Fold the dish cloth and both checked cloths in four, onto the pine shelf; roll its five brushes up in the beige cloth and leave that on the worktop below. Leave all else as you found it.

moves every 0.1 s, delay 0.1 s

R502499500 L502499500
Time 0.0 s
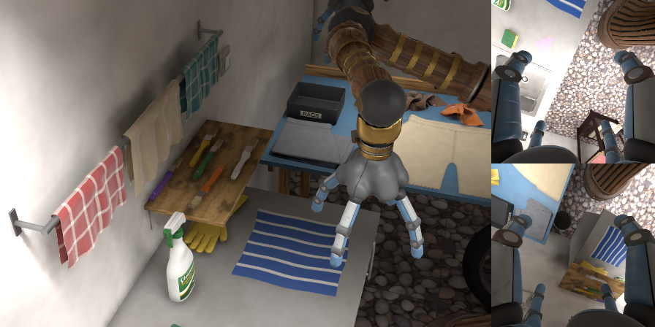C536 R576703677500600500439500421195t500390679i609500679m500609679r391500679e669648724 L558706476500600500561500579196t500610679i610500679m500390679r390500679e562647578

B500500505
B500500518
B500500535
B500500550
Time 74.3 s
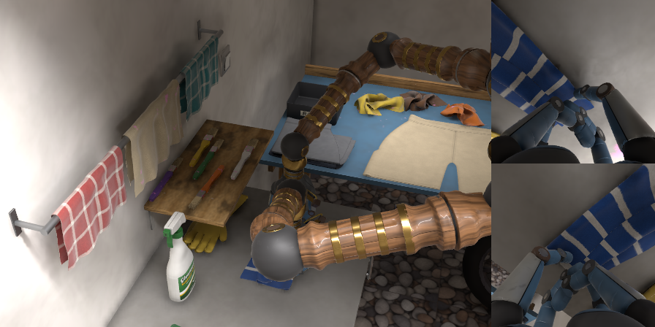C536 R534821611500600499402501519023t500485675i473500610m500528679r515500640e606705672 L528821557500600500597500478052t500515675i473500610m500444682r512500640e517709461

Rm500510502 Lm500487500
Rm500510502 Lm500487500
Rm500510502 Lt500501501m500487500
R501500499m500510502 Lt500502501m500487499
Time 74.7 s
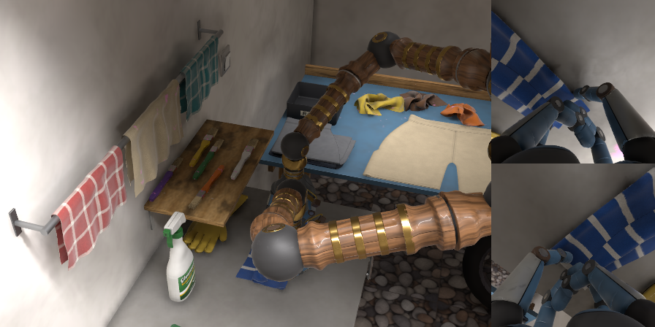C536 R534821611500600499402500519032t500485675i473500610m500537680r515500640e606705672 L528821557500600500597500477062t500515675i473500610m500433682r512500640e517709461

Rm500511502 Lt500502502m500487499
Rm500511502 Lm500488499
Rm500511501 Lm500488498
Rm500511501 Lm500489498
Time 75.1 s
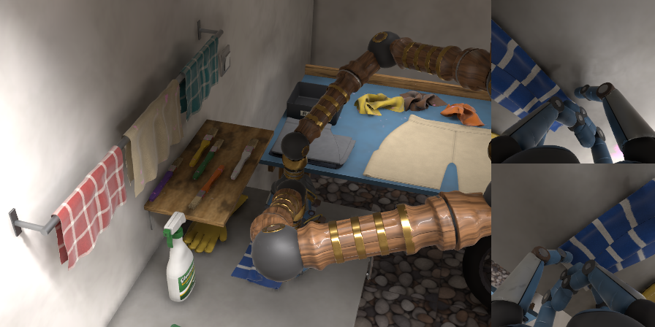C536 R534821611500600499402500519039t500485675i473500610m500544681r515500640e606705672 L528821556500600500597500478077t500517677i473500610m500420681r512500640e517709461

Rm500511501
Rm500512501
Rm500512501
Rm500512501
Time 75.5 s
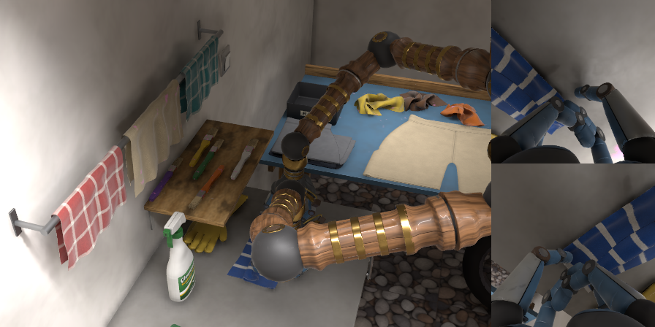C536 R534821611500600499402500519048t500485675i473500610m500553681r515500640e606705672 L528822556500600500597499478086t500517677i473500610m500412679r512500640e517709462

Rm500512501 Lm500499500
Rm500512500
Rm500512500
Rt500499501m500512500
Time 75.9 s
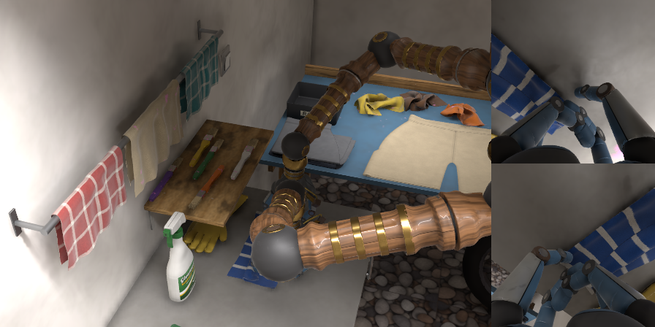C536 R534821611500600499402500519059t500485675i473500610m500564681r515500640e606705672 L528822556501600500597499478086t500517677i473500610m500411679r512500640e517709462

Rm500512499
Rt500498502m500512499
Rm500511499
Rm500511499
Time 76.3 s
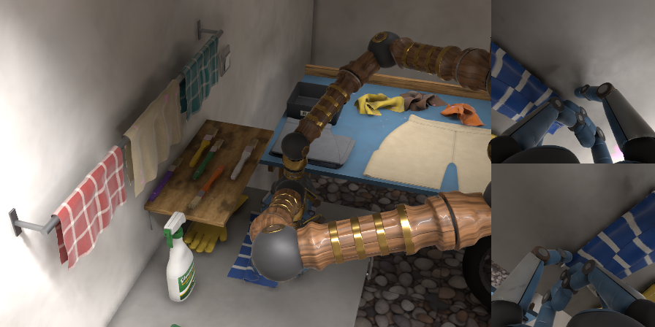C536 R534821611500600499402500519072t500484676i473500610m500576680r515500640e606705672 L528822556501600500597499478087t500517677i473500610m500411679r512500640e517709462

hold
hold
hold
hold
L502500498
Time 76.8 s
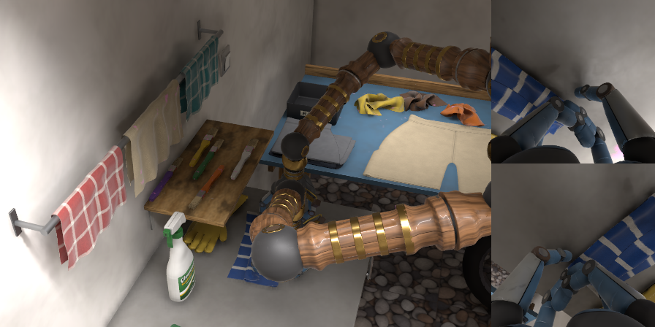C536 R534821611500600499402500519081t500483677i473500610m500584679r515500640e606705672 L528822556501600500597499478087t500517677i473500610m500411679r512500640e517709461

R503500497 L504500497
R506500496 L505500497
R507499496 L506500496
R507500496m501499500 L507500495
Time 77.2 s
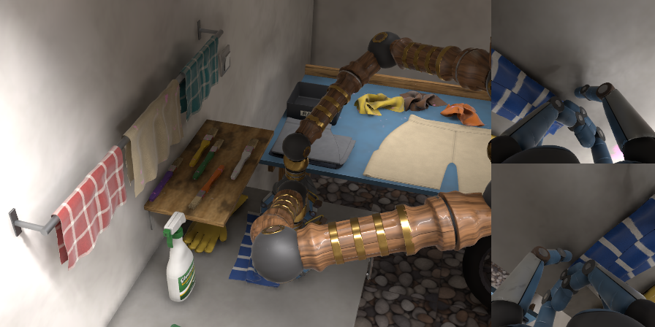C536 R535821611500600499402500520083t500483677i473500610m499586679r515500640e607705672 L529822556501600500597499478088t500517677i473500610m500410679r512500640e517709461

R508500495 L509500495
R509500494 L509500495
R510500494 L509501495
R510500494m500499500 L510501494
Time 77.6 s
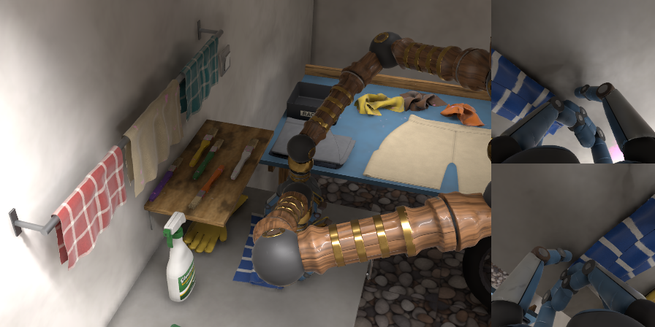C536 R539821609500600499402500520083t500483677i473500610m500586679r515500640e608705673 L533822554500600500597500478088t500517677i473500610m500410679r512500640e517710459

R511500494 L511501493
R512500493 L511501493
R512500493 L512500493
R512500493 L512500492
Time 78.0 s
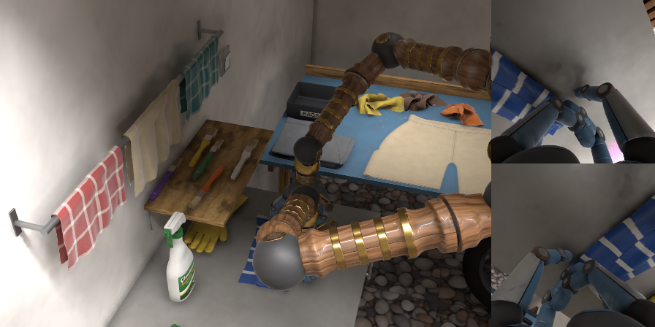C536 R543822606500600499402500520083t500483677i473500610m500586679r515500640e609706674 L537822552500600500597500477089t500517677i473500610m500409678r512500640e517711458

R511500493 L512501492
R511500493 L512501493
R512500493 L512500493
R512500494 L512501494
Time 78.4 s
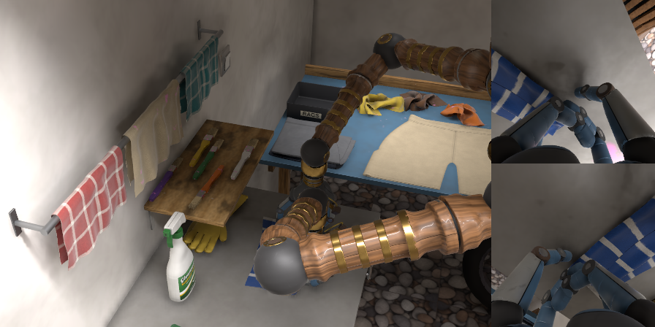C536 R548822603500600499402500520084t500483677i473500610m500586679r515500640e611707674 L542822549500600500597500477089t500517677i473500610m500408678r512500640e518712455

R511500493 L512501494
R510500494 L512501493
R511500494 L510501493
R510501494 L510501494
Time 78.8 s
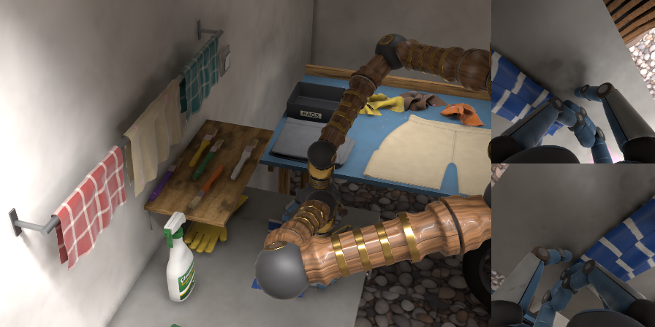C536 R553822601500600499402500520084t500483677i473500610m500586679r515500640e613708675 L547822546500600500597500477090t500517677i473500610m500408678r512500640e518713454

R509501495 L510501494
R509500495 L509501494
R509500495 L508501495
R507501496 L507501496
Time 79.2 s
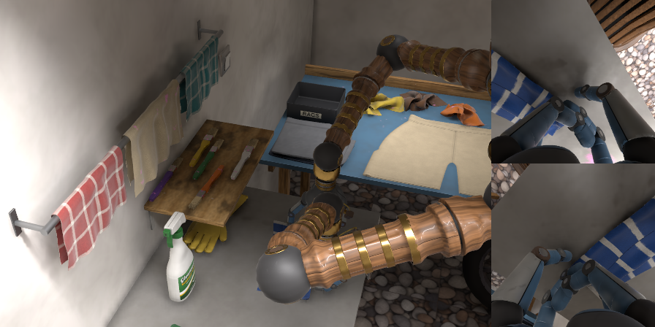C536 R556822599500600499402500520084t500483677i473500610m500587679r515500640e614709675 L550822544500600500597500477090t500517677i473500610m500408678r512500640e519714452

R506501496 L506501496
R505500496 L505501497
R503500497
hold
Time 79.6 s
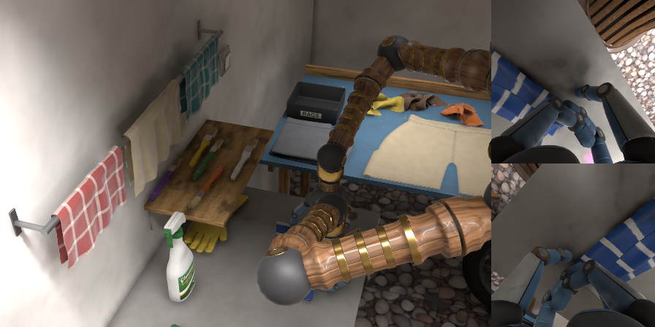C536 R558822598499600499402500520084t500483677i473500610m500587679r515500640e615710676 L552822543499600500597501477090t500517677i473500610m500407678r512500640e519715452

hold
R499497499 L500497499
R498493500 L498493499
R497491500 L497492500
R497491500 L497491501
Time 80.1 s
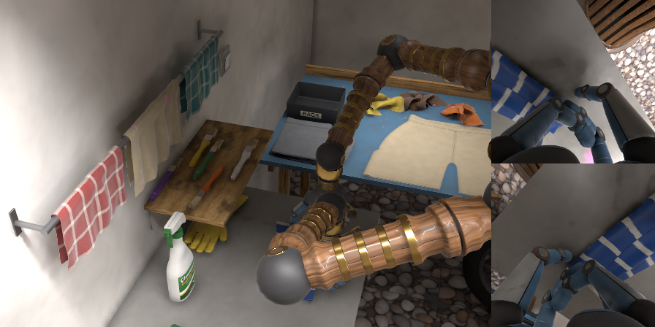C536 R558820598500600499402500520083t500483677i473500610m500585679r515500640e614709676 L552820543500600500597500478088t500517677i473500610m500410679r512500640e519714451

R497491500 L497491501
R498492501 L497492500
R499495500 Lr506500489
L500498499
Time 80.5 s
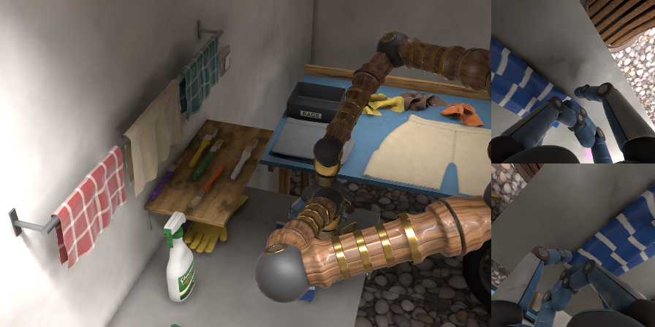C536 R556817598500600499402501520082t500483677i473500610m500585679r515500640e614707676 L550817544501600500597499477087t500517677i473500610m500410679r512500640e518712451

hold
hold
Lt500511501m500511500
Lm500514501
Lm500505503
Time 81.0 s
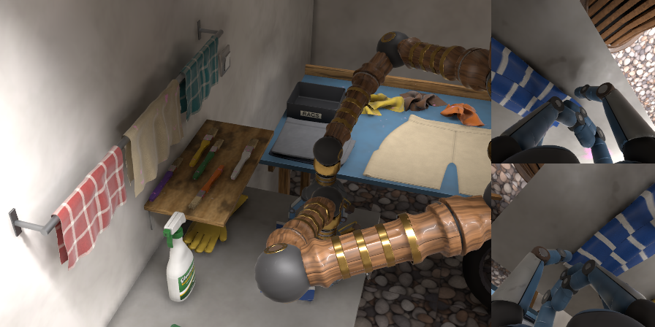C536 R556817598500600499402501519082t500483677i473500610m500585679r515500640e614707676 L550817544501600500597499478087t500519677i473500610m500412679r512500640e518712451

Lt500501498m500505503
Lt500499498m500505502
Lt500499499m500506502
Lm500506502
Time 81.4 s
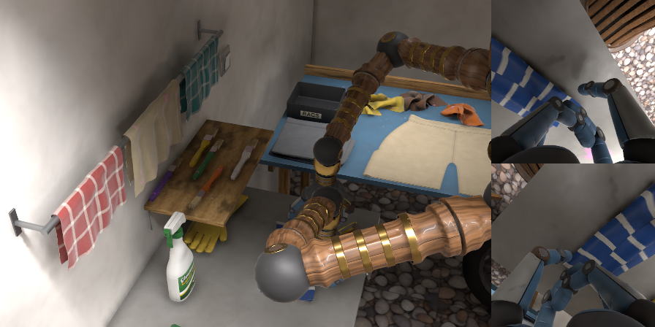C536 R556817598500600499402501519082t500483677i473500610m500585679r515500640e614707676 L550817544501600500597499478085t500526676i473500610m500421682r512500640e518712451

Lm500506502
Lt500501500m500508501
Lm500509501
Lm500509501
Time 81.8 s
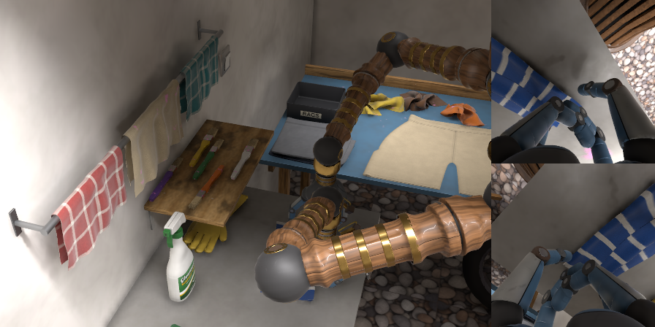C536 R556817598500600499402501519082t500483677i473500610m500585679r515500640e614707676 L550817544501600500597499478079t500526677i473500610m500427683r512500640e518712451

Lm500509501
Rt500489501m500488500 Lm500509501
Rm500486500 Lm500510500
Rm500495503 Lm500510500
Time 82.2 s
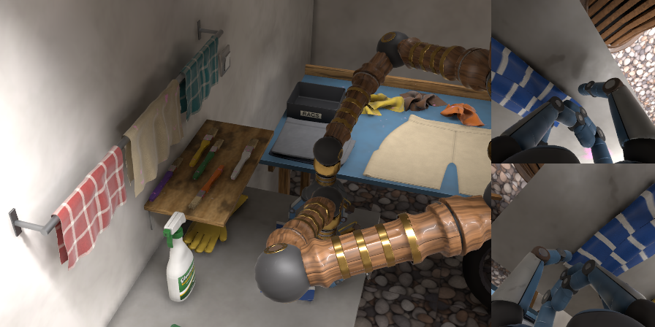C536 R556817598500600499402501519082t500483677i473500610m500585679r515500640e614707676 L550817544501600500597499478070t500527676i473500610m500438685r512500640e518712451

Rt500498499m500495503 Lm500510499
Rm500495503 Lm500510499
Rm500494503 Lm500510499
Rm500494502 Lm500509499
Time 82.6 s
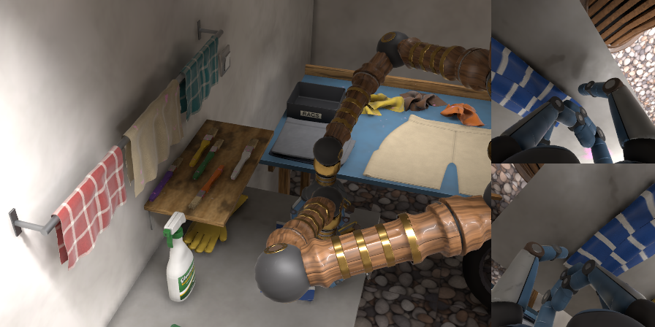C536 R556817598500600499402501519081t500473677i473500610m500574682r515500640e614707676 L550817544501600500597499478057t500527676i473500610m500450684r512500640e518712451

Rm500494502 Lt500500501m500509499
Rm500492501 Lm500509499
Rm500491501 Lt500499500m500509499
Rm500491501 Lm500509498
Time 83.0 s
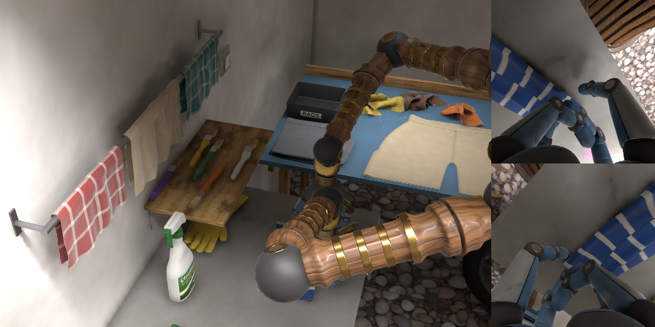C536 R556817598500600499402501519073t500473677i473500610m500566684r515500640e614707676 L550817544501600500597499478047t500527677i473500610m500461683r512500640e518712451

Rm500491500 Lt500498498m500510498
Rm500490500 Lm500510498
R500499499m500490500 Lm500509498
R498499500m500490500 L498500500m500508497
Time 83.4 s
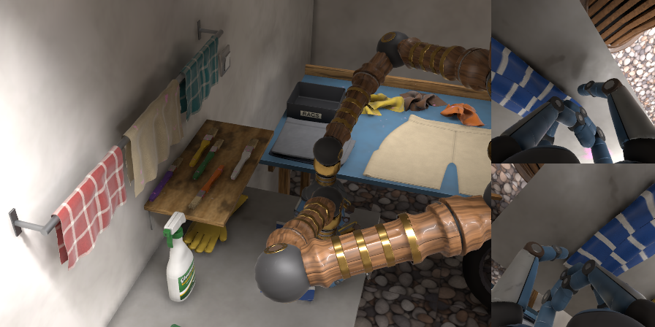C536 R556817598500600499402501519063t500473677i473500610m500556685r515500640e614707676 L550817544501600500597499478034t500525676i473500610m500472681r512500640e518712451

R496499500m500490499 L495500500m500505498
R495499500t500499501m500489499 L494499501
R494499500501499501500m500489498 L494499501e498495502
R494500500t500501500m500490498 L493500501
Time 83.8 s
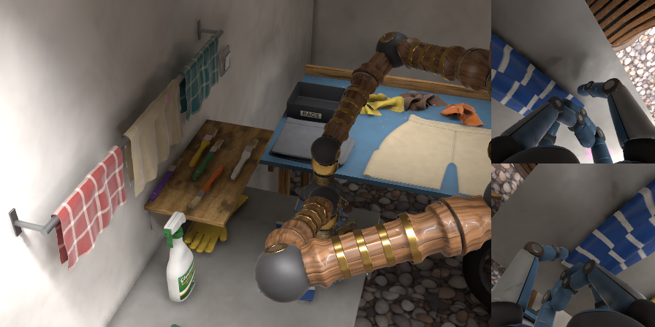C536 R554817599500600499402501519051t500473677i473500610m500544684r515500640e613707675 L548817544501600500597499477026t500525675i473500610m500479679r512500640e518712451

R493500501t500502499m500490498e493497497 L492500501500500501500
R492499501t500502498m500490498 L491499501
R492499500m500491498 L491499500
R493499500500500501500t500501499m500490498 L492499500501500501500
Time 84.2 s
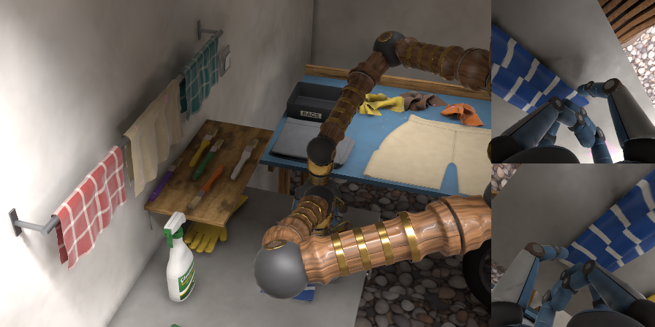C536 R551817600500600500402500519040t500474677i473500610m500534682r515500640e611705675 L545817545500600499597500478026t500525675i473500610m500480679r512500640e518710451

R492499501m500491497 L492500501
R492499501501500501500m500493498 L492500501
R493499500 L492500501
R493500500 L492499501500500501500
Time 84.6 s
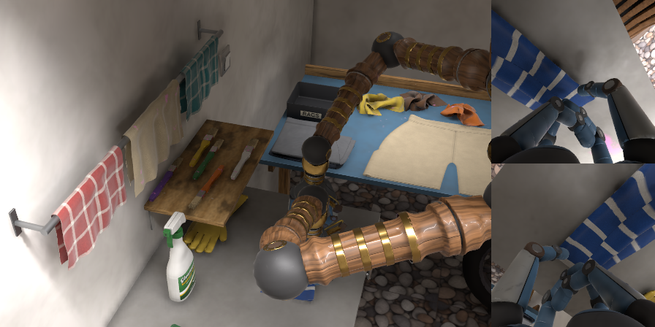C536 R547817600499600500402499519027t500475675i473500610m500522679r515500640e609706674 L540817546499600500597501477026t500525675i473500610m500480679r512500640e518710451

R494500500500500501500 L493499501
R495500500 L494499501
R496499500501500501500 L495499501501500501500
R496499500 L496500500
